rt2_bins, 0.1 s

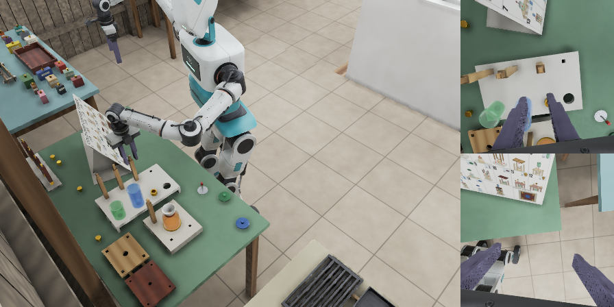R 410 -367 1145, 0 0 -100, 0 -100 0, 128. L 542 196 960, 0 1 -100, -97 -24 0, 35. Base. Camera 642 1389 2112, -31 -63 -72, -89 46 -3

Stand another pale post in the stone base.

0 128 128 128 128 128 128 0 128 117 129 128 128 128 179 128 128 128
